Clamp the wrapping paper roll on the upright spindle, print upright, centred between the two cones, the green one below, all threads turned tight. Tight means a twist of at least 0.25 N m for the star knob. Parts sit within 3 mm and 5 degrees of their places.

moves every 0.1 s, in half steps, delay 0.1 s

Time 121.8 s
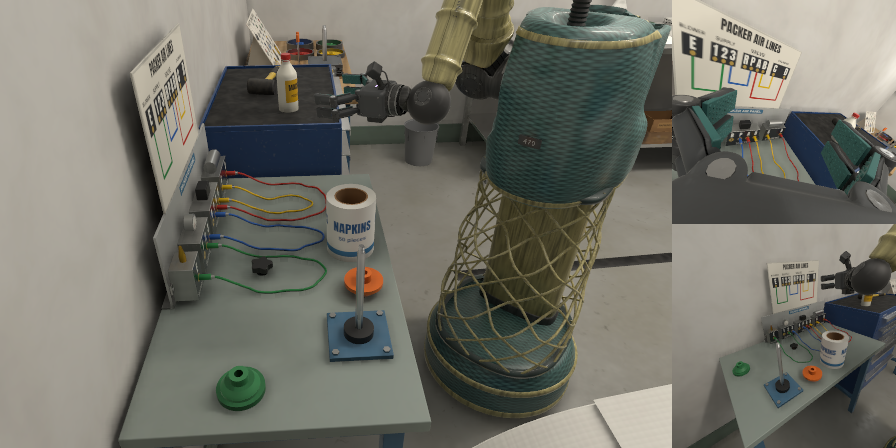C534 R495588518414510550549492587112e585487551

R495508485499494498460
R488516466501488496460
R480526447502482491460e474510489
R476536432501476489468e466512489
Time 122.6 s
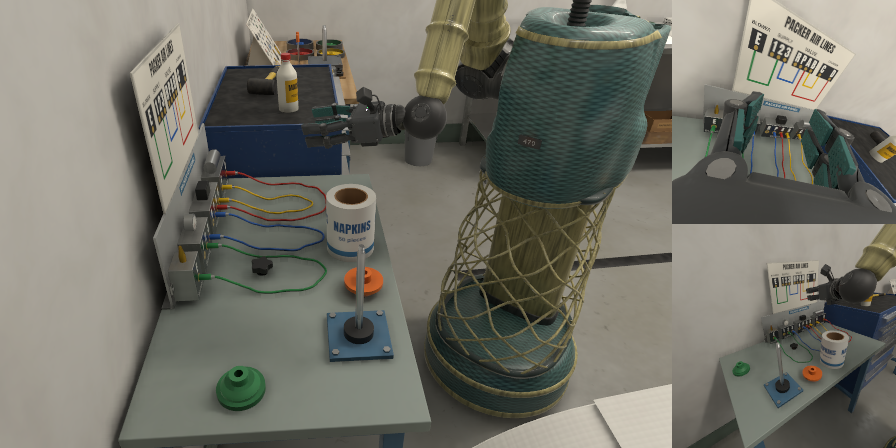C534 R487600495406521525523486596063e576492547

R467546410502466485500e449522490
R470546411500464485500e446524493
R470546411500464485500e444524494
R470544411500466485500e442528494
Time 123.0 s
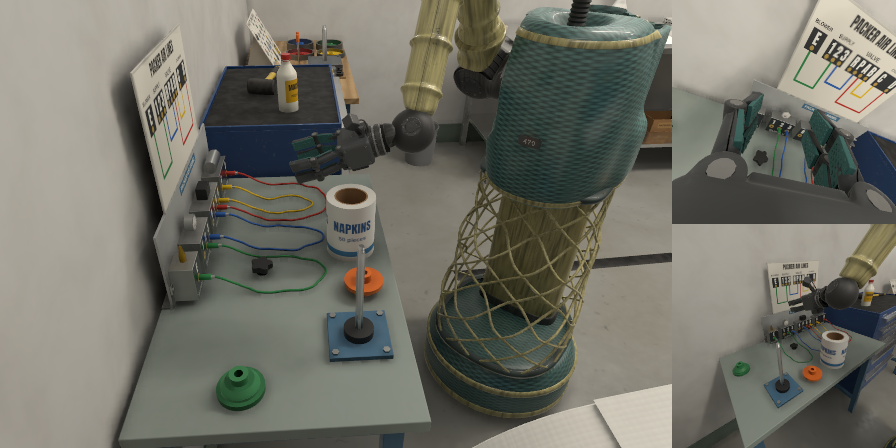C534 R480610475405531502497484599063e565497544

R469546409500466485500e442532494
R470546411500464485500e439534497
R472544410500464485500e437536498
R470544411500466485500e434540496
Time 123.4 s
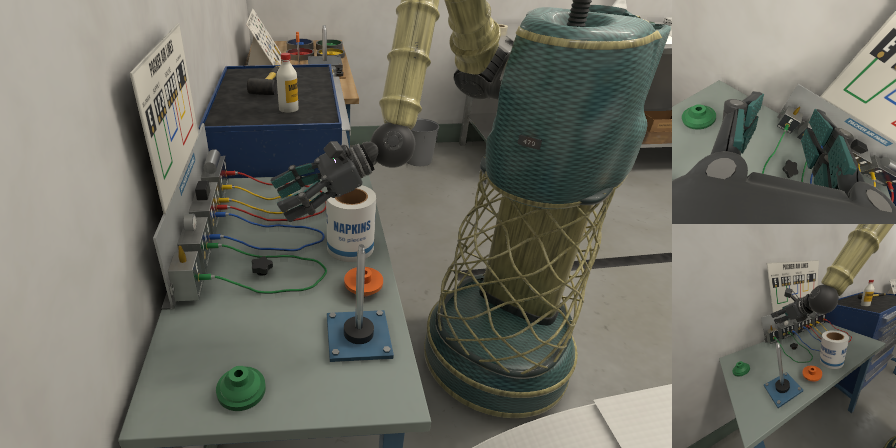C534 R473620455411541479471486595063e552504541

R470546411500464485500e434544494
R470546411500464485500e434548496
R472546410500466485500e436554494
R470544411500466485500e437558491
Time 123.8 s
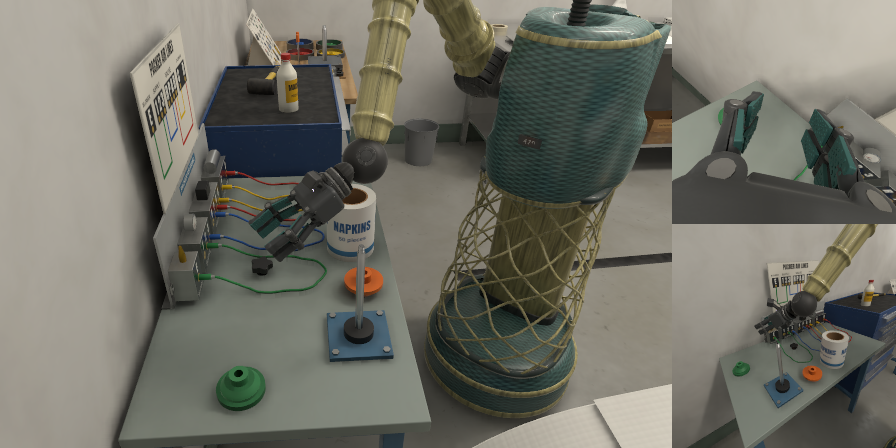C534 R466631436424551459447490584063e539514539

R470544411500464485500e441562490
R470546413500466487500e445568485
R474552418500470487500
R474560426499474490500
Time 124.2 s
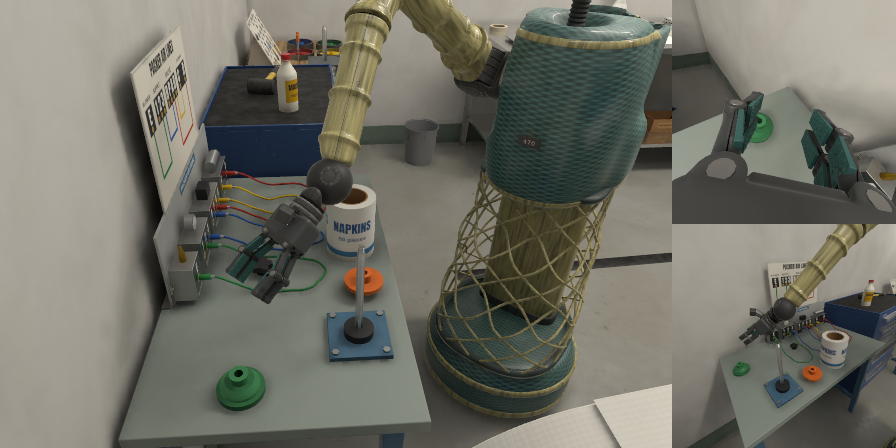C534 R460641416442558443428495569063e528527535

R476572440498480492500
R478578454498488494500
R483566472499494498500
R491546484500496500500
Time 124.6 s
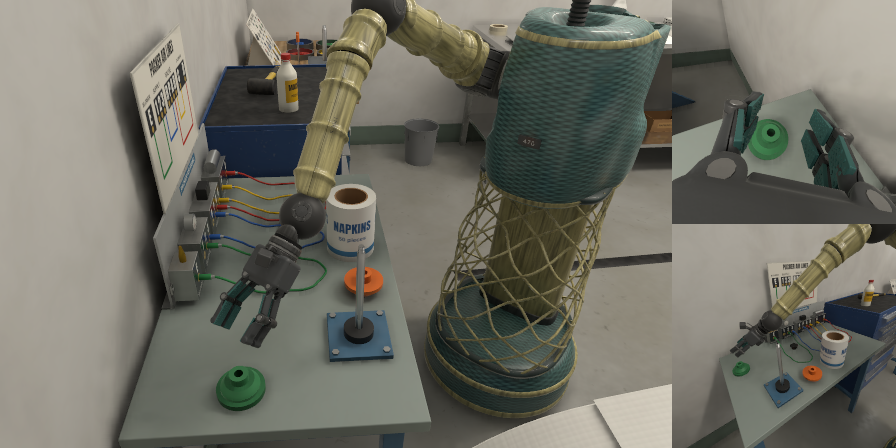C534 R455657404453561437420500560063e521545528

R496522493
R499508498
hold
hold
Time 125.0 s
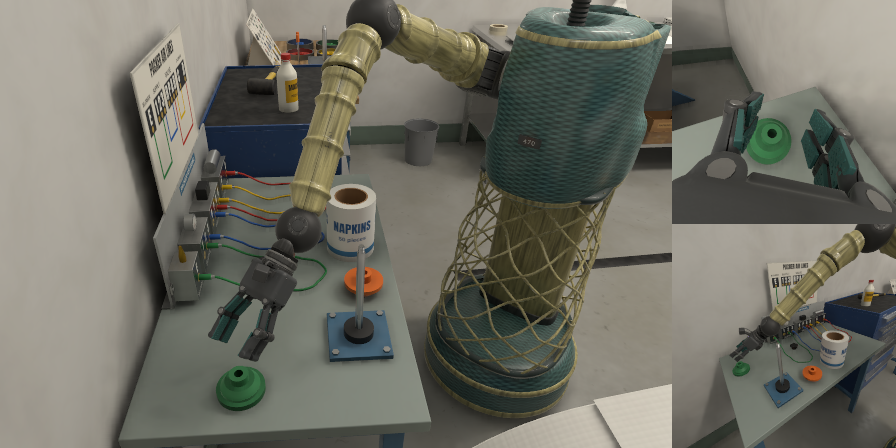C534 R454662403453561436419500559063e518551526

hold
hold
hold
R500516494
R501532489
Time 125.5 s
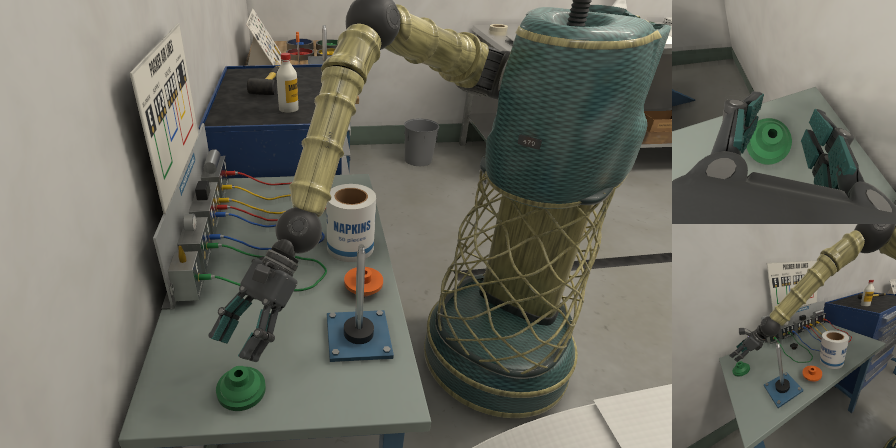C534 R454662403453561436419500559063e518551526

R501536489
R500532494
R499526496
R499524496
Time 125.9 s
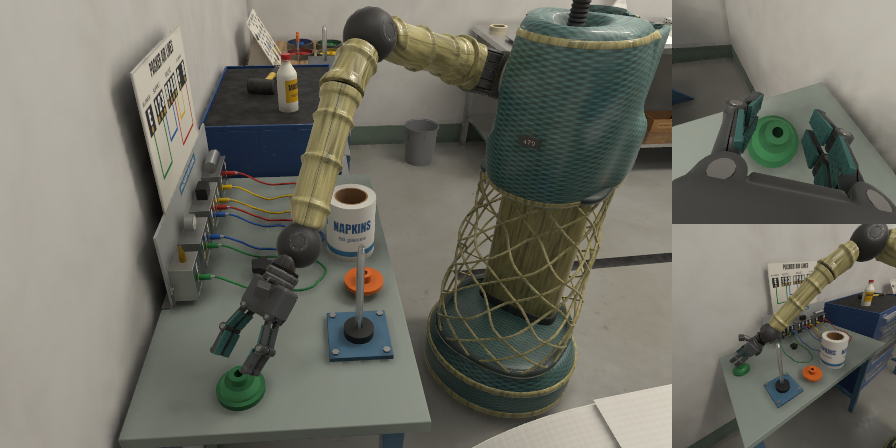C534 R454670401453561436419500559063e516558524

R499526496
R499524496
R499514498
R500504500
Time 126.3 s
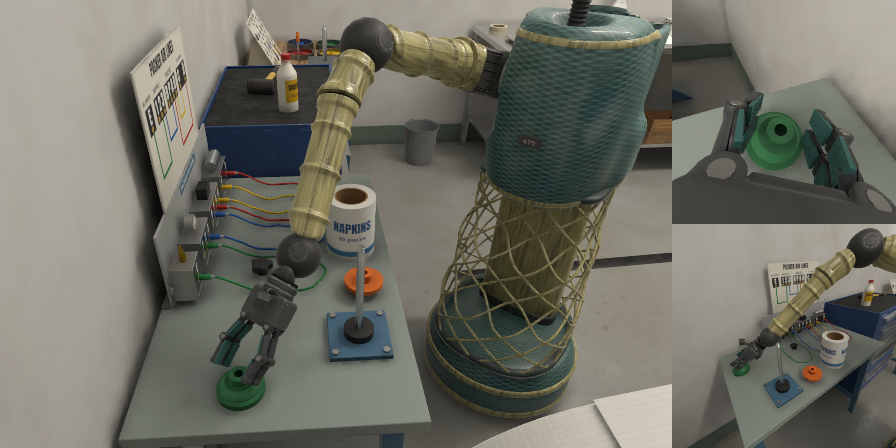C534 R453675400453561436419500559063e515563523

hold
R501498502500500500460
R500498500500500500460
R500498500500500500460
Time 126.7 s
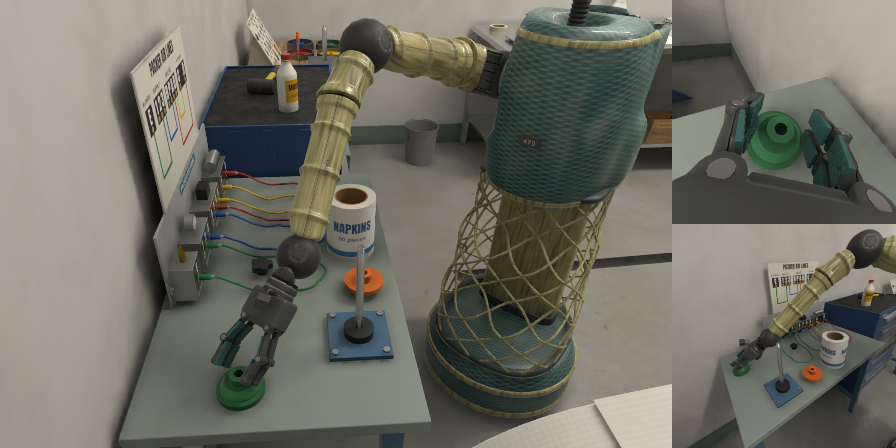C534 R453675400453561436419500559061e514564524

R500500500500500500460
R500500500500500500490
R500500500500500500490
R500500500500500500490
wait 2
R502470499
R503440503
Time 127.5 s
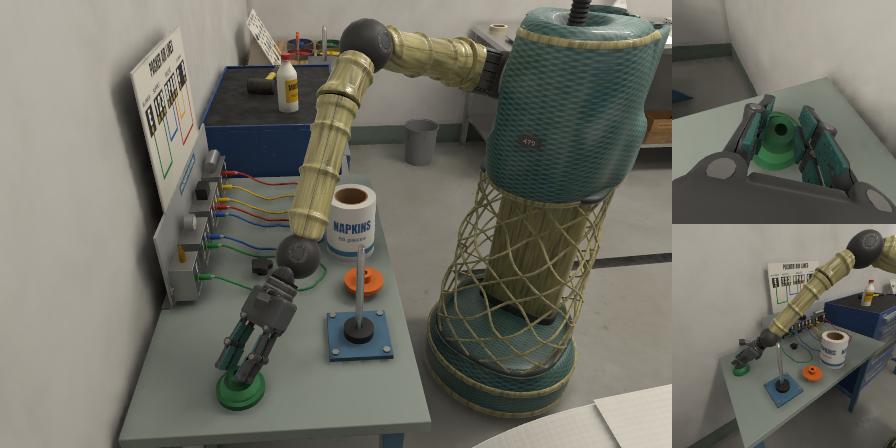C534 R453675400453561436419500559035e514564524

R507408510
R513394517
R517394528500502500500
R523400541
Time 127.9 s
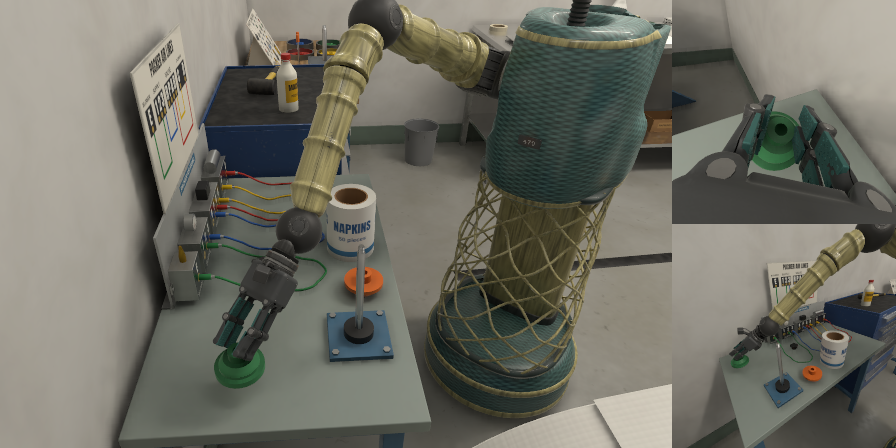C534 R454661401454561436419500559035e520549526

R531408556500502500500
R538418566500504500500
R542428573
R546438578502502499500
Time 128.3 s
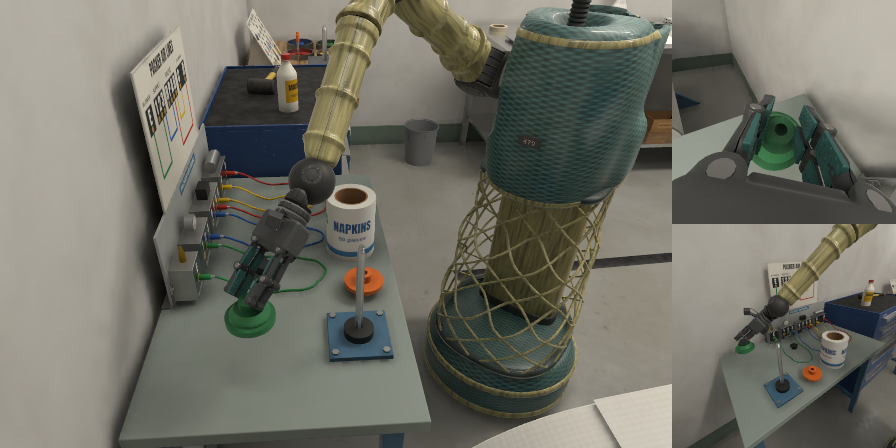C534 R461638414452561437420500560035e525528537

R547442582502502499500
R550444583500504500500
R550446583
R548446584502502499500
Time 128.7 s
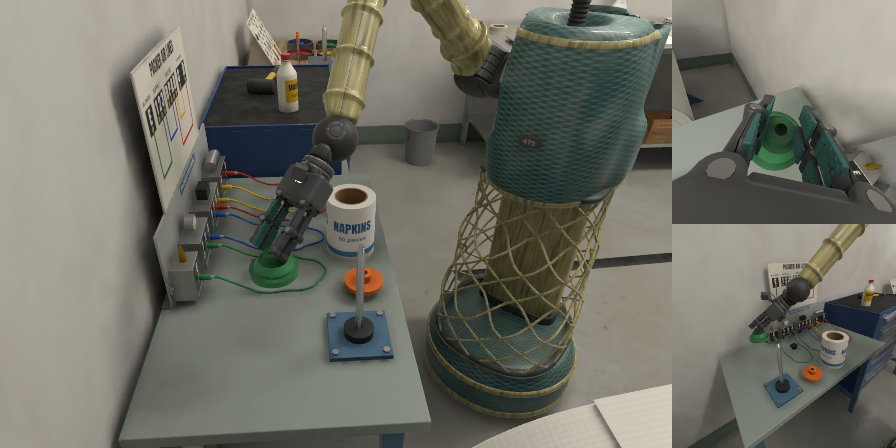C534 R471625431451560438422500562035e528512554

R547446582502504499500
R545448576
R537458562500502500500
R525472543
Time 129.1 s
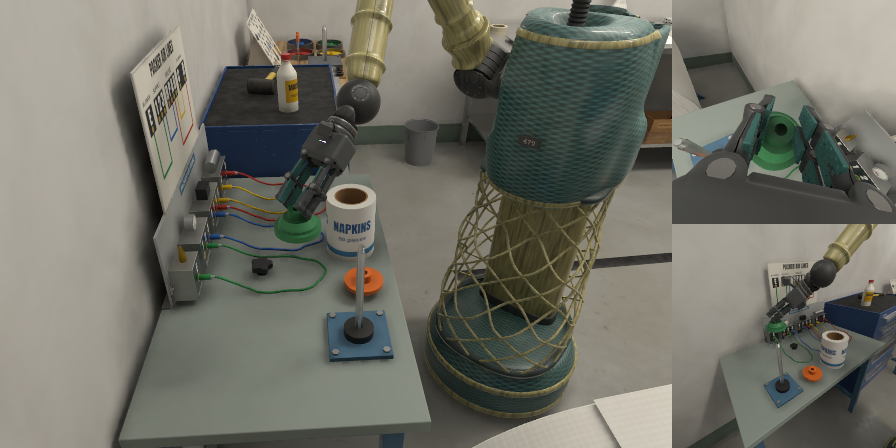C534 R481613449449561439423500563035e535499571

R513486521
R506494507
hold
R501498502500502500500
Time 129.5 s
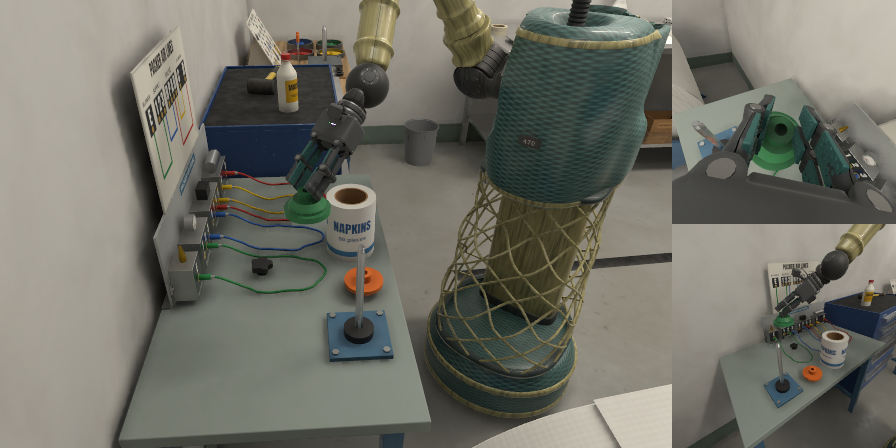C534 R485609455449561439423500564035e539495577

hold
hold
hold
hold
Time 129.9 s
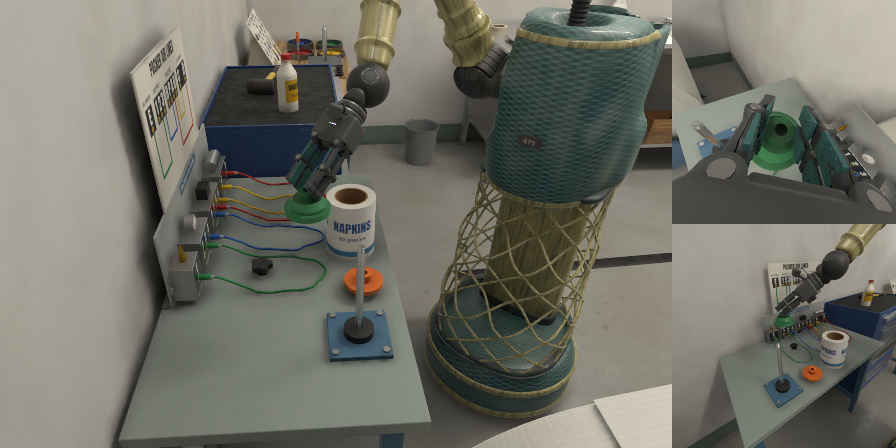C534 R485609455449561439424500564035e539494577

R520500484
R542500467
R555500455
R559500451e531498456
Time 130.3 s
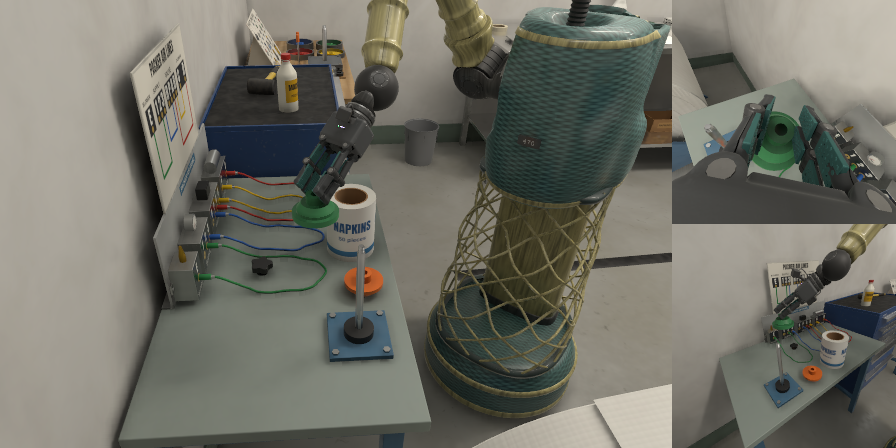C534 R490610450449561439424500564035e542494573

R557500452
R557502452
R559502453
R557502454500498500500
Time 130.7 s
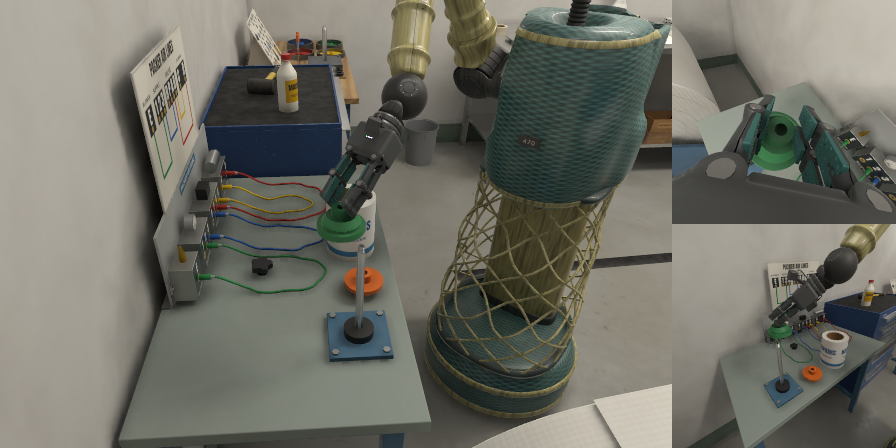C534 R501610441449561440424500565035e550493562

R540510467
R523520481
R510526493
R502528499
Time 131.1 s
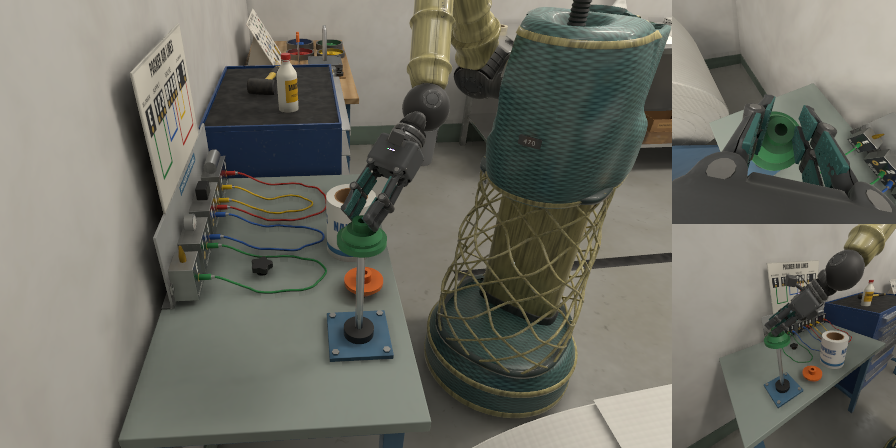C534 R511613433449561439423500564035e555495555

R500526500
R500528500
R502538499
R502548499
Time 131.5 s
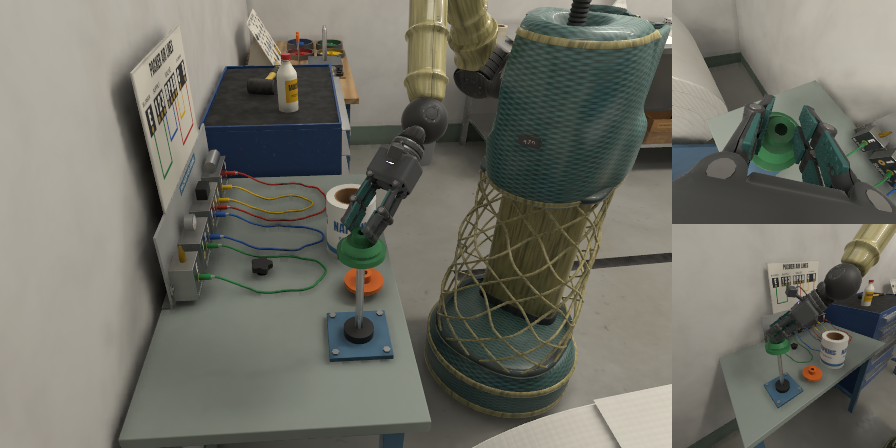C534 R510619433449561439423499564035e550498552

R502560499
R502566499
R501570498
R501570498e451552475
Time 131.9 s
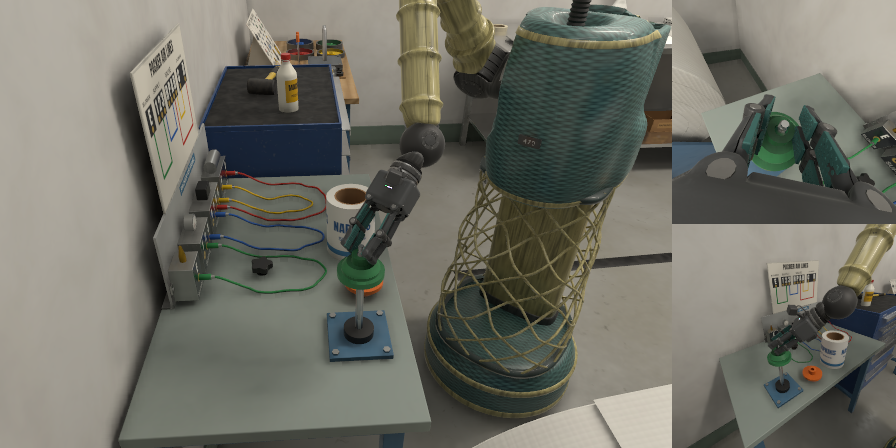C534 R510633433449561439423499564035e542506548

R501570498
R502570499
R502570499
R502568499
